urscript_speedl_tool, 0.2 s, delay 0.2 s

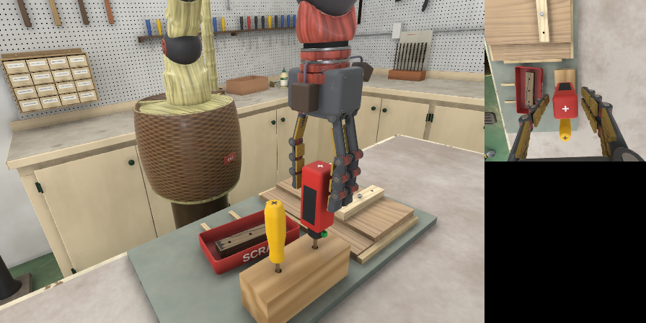R 105 225 391, -1 100 -2, 58 -1 -81, 72. Base. Camera 435, -3 41 91, 100 7 0

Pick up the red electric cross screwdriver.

speedl(in_tool([0.003, -0.006, 0.030, 0.00, 0.00, 0.00]), a=5)
rq_move(139)
set_base([0.000, 0.000, 0.00])
